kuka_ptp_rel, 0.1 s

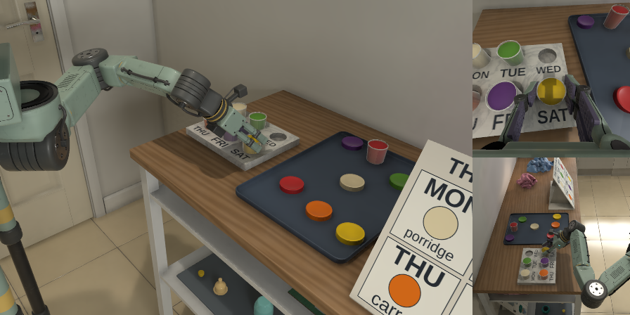R joints -68 91 80 136 -55 -88 101, 721 37 56, 68 14 -72, 21 -98 0, 47. Torso joints 618. Base. Camera 293 -852 629, 33 77 -54, 92 -40 0

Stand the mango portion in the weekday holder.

GRIP(59.6)
